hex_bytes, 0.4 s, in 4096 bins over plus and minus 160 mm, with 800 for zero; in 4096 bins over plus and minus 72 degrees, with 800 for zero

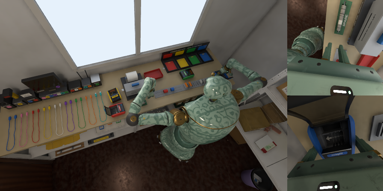R 875 1191 863, -1 100 0, -95 -1 -33, 107. L 72 1046 528, 0 100 -1, -30 1 95, 23. Base. Camera 2043, 3 89 45, 100 -3 0

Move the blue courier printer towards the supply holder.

7F98028188067FD801000800800800800800800CB3800800800
